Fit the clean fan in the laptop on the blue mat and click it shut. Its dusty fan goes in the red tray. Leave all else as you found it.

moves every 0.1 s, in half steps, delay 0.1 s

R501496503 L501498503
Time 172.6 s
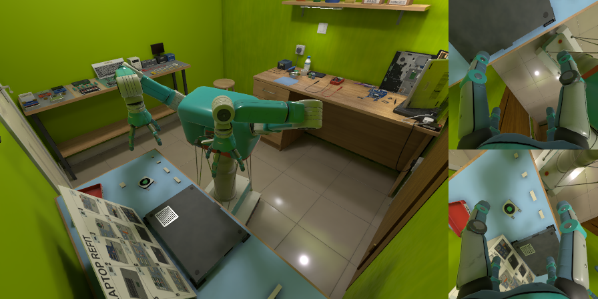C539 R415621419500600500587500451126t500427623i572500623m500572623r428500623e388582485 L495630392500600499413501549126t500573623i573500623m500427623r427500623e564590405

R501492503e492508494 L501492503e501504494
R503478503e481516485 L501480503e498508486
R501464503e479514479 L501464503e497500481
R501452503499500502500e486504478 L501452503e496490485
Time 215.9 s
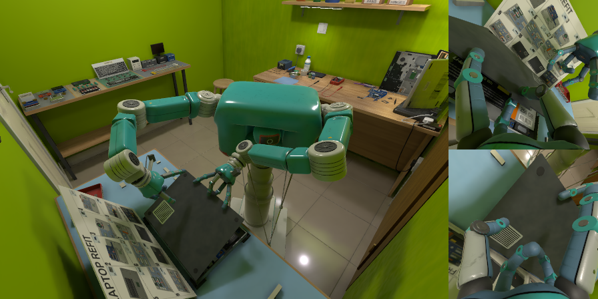C539 R442645367530591529570500428063t500462623i598500606m500538623r517500587e409596422 L480647369432535435475406475000t500498618i579500620m500489619r421500620e568602361

R502498501t500485500i455500517m500515500r451500535 L503518503501500498500
R502504501t500478500i467500514m500522500r429500535 L504522506504500495500
R501512503t500474500i491500505m500526500r428500521 L506522507505500494500
R499526502t500482500i508500501m500522499r449500504 L507524508508500493500
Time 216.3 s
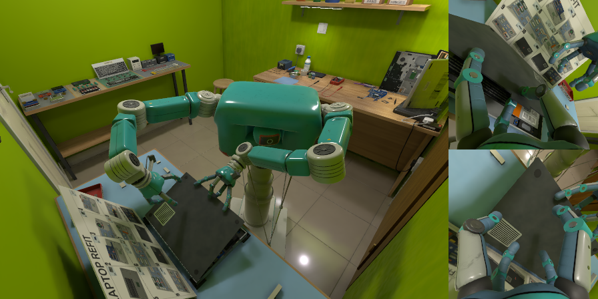C539 R443646367530591529569500428098t500444624i563500623m500555624r468500624e409596422 L480651369433539436472408473000t500498618i579500620m500489619r421500620e567604361

R499536502t500490500r470500497 L507526508508500493500
R499542502t500495500r486500497 L506526507508500493500e497506501
R500542500 L506522507506500492500t500481482i497500502m500537457
R501538503 L502512505504500495500
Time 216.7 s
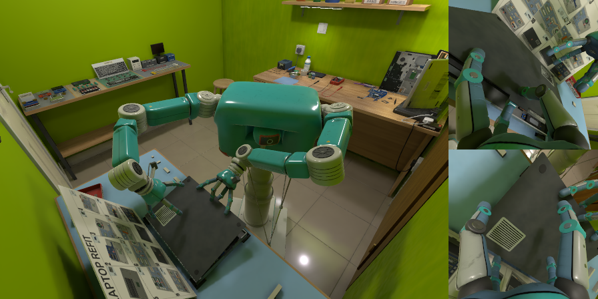C539 R442655367530591529570500428126t500428624i573500623m500573623r428500624e409600421 L481658370436546439467411468000t500497618i579500620m500489619r421500621e567607361

R501534503 L501502503
R499530502
R500522500
R502510501
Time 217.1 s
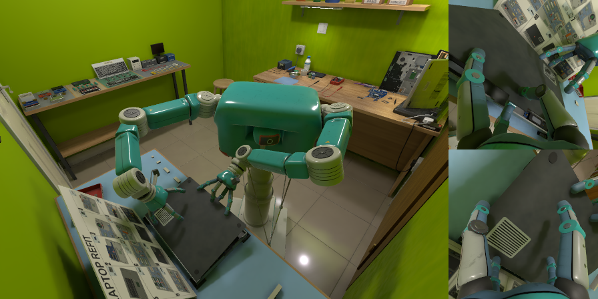C539 R442662367530591529570500428126t500427624i573500623m500573623r428500623e409604421 L482659371436548439466412467000t500497617i579500621m500489619r422500621e567607361

hold
R501500503501500498500
hold
Lt500482484
hold
Lt500486488i498500501m500532469r502500501
L501500503t500495496i499500500m500514492r501500500
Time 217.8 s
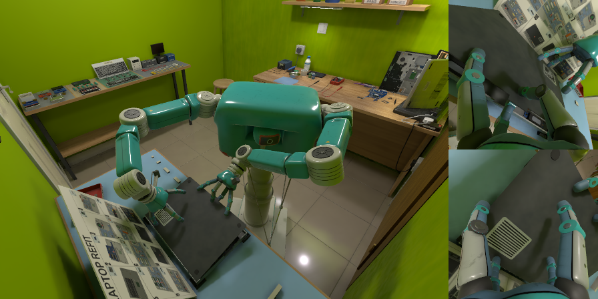C539 R442663367530591529569500428126t500427624i573500623m500573623r427500623e409605421 L482659371436548439466412467000t500497618i578500621m500489619r422500621e567607361

Lt500501500i499500500m500499500r501500500
L500502500501500498500t500502500i500500501m500499500r499500500
L500504500504500495500t500503500i500500501m500498499r500500501
L500508500508500493500t500504500i499500500m500498499r500500501
